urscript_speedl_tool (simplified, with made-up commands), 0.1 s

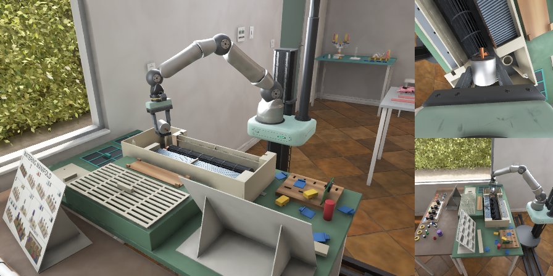R -222 503 1319, 9 99 -10, -85 2 -53, 54. Base. Camera 688, -1 40 92, 100 2 0

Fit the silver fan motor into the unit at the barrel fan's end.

speedl(in_tool([-0.180, 0.017, 0.113, 0.09, 0.03, -0.75]), a=5)
rq_move(153)
set_base([0.000, 0.000, 0.00])
